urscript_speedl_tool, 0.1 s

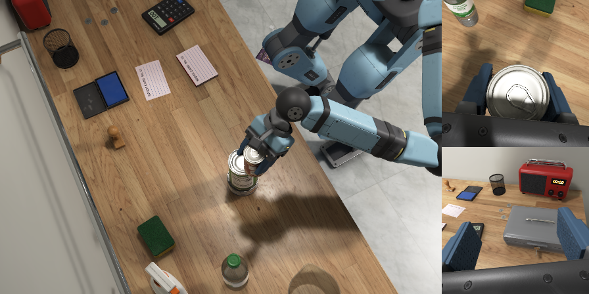R -246 1144 1419, -72 19 -66, -69 -11 72, 94. L 13 1207 513, -51 75 -42, -64 0 77, 53. Camera 1449, -5 91 41, 100 5 0

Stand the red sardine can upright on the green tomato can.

speedl(in_tool([0.000, 0.000, 0.000, 0.00, 0.00, 0.00]), a=5) # right
rq_move(0) # right
speedl(in_tool([-0.017, 0.107, 0.035, -0.08, -0.01, 0.06]), a=5) # left
rq_move(137) # left
